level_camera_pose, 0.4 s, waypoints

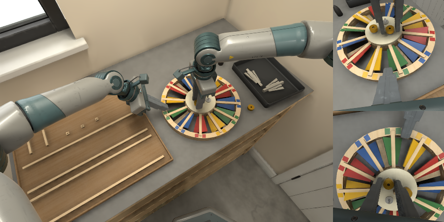R 100 628 410, 0 100 0, -25 0 97, 32. L -30 646 399, 60 79 15, 24 0 -97, 0. Base. Camera 1549, -3 86 51, 100 3 0
R525657352500600500475500597032 L493661350560579515524500403000 B500500500

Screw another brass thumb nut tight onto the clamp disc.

R525655353500600500425500566032 L493662350560579515524500403000
